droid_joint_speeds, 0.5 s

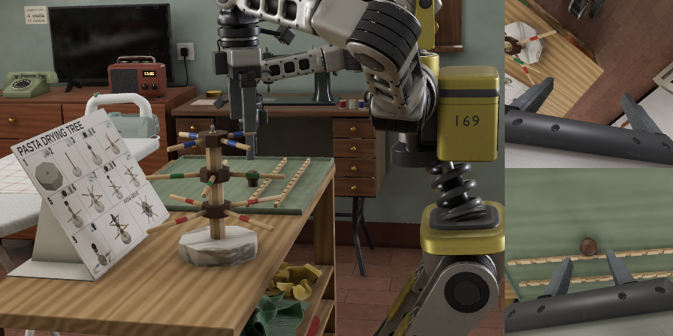R joints 97 64 -105 82 -86 82 9, 476 -416 897, 0 0 -100, 14 -99 0, 55. L joints 6 117 22 115 -53 100 -122, 300 344 1135, 0 0 -100, -42 91 0, 110. Torso joints 381. Base. Camera -48 1684 1391, 24 -94 -24, -97 -23 -4

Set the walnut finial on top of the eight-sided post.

[-0.15, -0.02, 0.01, -0.04, -0.03, -0.13, -0.01, 0.50, 0.00, 0.00, 0.00, 0.00, 0.00, 0.00, 0.00, 0.00, 0.001, 0.000, 0.000, 0.000]
